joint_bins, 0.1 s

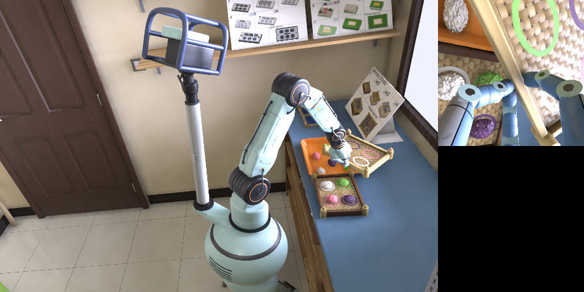R joints 17 23 117 25 12 27, 496 -141 131, 38 -6 -92, 36 -91 21, 8, tips 0 -4 145, 20 13 146, -7 2 146. Torso joints 296. Base. Camera -710 -619 1181, 55 60 -58, 66 -74 -14

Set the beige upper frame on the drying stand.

124 125 138 145 119 117 33 128 128 128 128 128 128 128 128 128 128 128 128 128
